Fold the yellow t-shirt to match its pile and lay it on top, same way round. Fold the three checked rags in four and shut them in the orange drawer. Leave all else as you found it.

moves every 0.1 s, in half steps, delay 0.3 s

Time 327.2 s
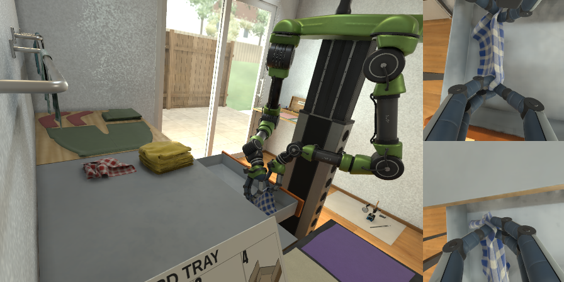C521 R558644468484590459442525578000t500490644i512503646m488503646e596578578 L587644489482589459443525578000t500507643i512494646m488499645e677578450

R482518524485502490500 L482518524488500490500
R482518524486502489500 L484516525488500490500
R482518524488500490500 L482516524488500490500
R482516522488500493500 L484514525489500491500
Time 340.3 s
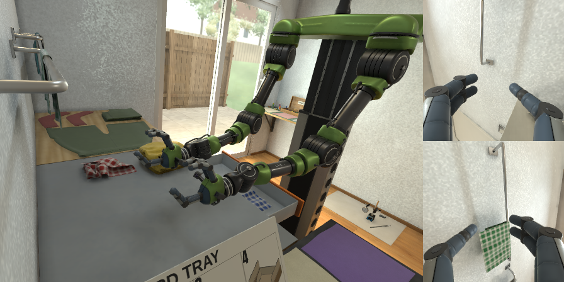C521 R452569415434447447542415533055t500463646i512535647m488535647e551569516 L488569370434447447459585467054t500536645i512465646m488465646e608569445

B502495500
B505486499
B509476499
B513466498
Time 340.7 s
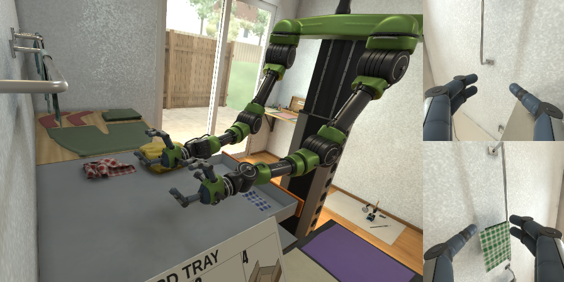C521 R452569415434447447542415533055t500463646i512535647m488535647e551569516 L487569370434447447459585467054t500536645i512465646m488465646e608569445

B517457497
B519450497
B521444497
B523440497
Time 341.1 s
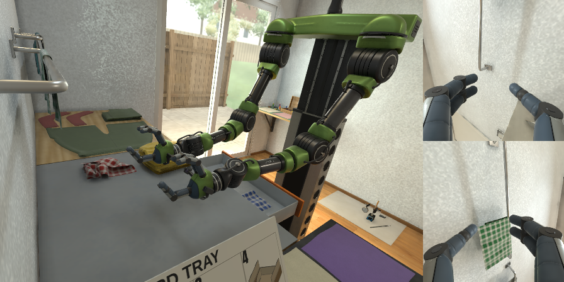C521 R439569423434447447542415533055t500463646i512535647m488535647e538569524 L474569378433447448458585467054t500536645i512465646m488465646e595569452

B524437496
B524436496
B524436496
B524438497
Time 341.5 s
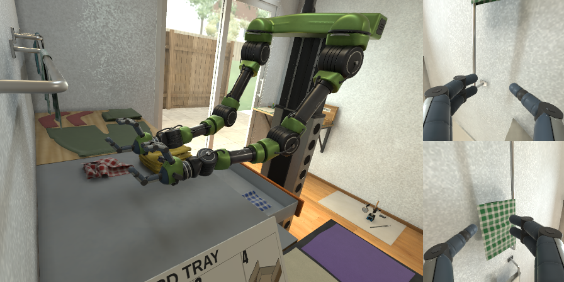C521 R415569439433447448542415532055t500463646i512535647m488535647e516569538 L450569393433447448458585468054t500536645i512465646m488465646e571569466

L503496502 B523441497
B520446497
B518453497
B515462497
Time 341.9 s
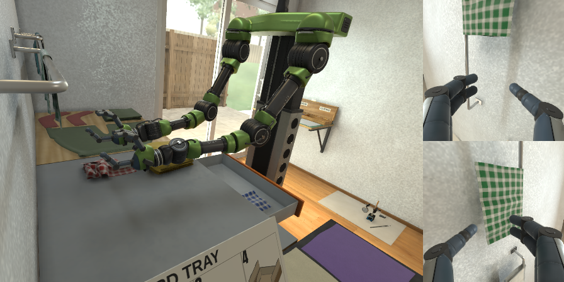C521 R389569456433447449542415532055t500463646i512535647m488535647e492569554 L424569410432447449458585468054t500536645i512465646m488465646e546569481

B511471498
B507480499
B504490500
hold
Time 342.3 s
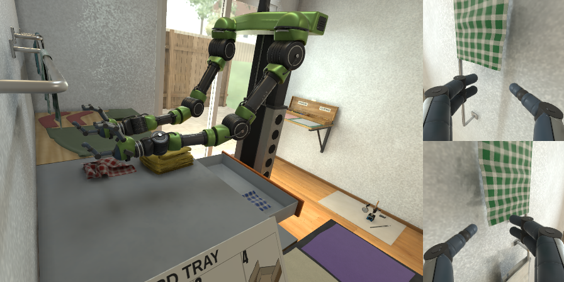C521 R373569467432447449542415532055t500463646i512535647m488535647e476569564 L407569421432447449458585468054t500536645i512465646m488465646e531569491

hold
hold
hold
hold
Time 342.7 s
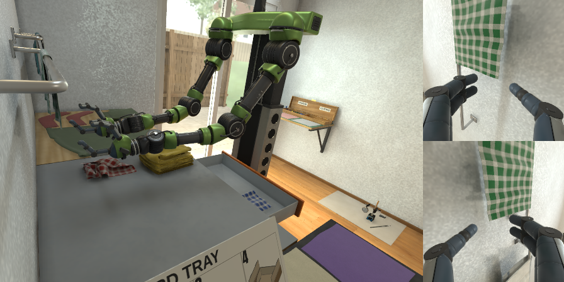C521 R371569468432447449543415532055t500463646i512535647m488535647e474569566 L405569422432447449458585468054t500536645i512465646m488465646e528569493

hold
hold
hold
R495490497 L496490495
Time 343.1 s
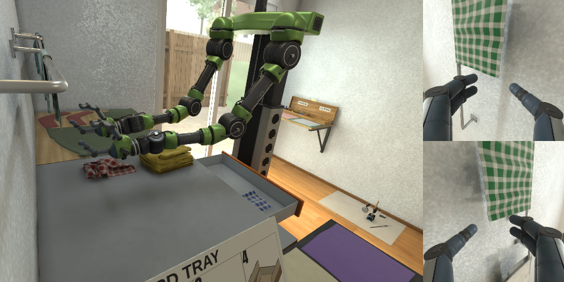C521 R371569468432447449543415532055t500463646i512535647m488535647e474569566 L405569422432447449458585468054t500536645i512465646m488465646e528569493

R485482490 L485482490
R475476487 L476476485
R472476485 L472476485
R472476485 L473478483
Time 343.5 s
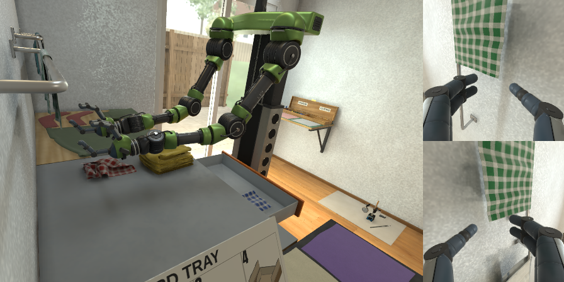C521 R370568468432447449543415532055t500463646i512535647m488535647e473568565 L404568422432447449458585468054t500536645i512465646m488465646e527568492

R475476484 L475474484
R476476485 L475476484
R476476485 L475476484
R473478483 L473480483
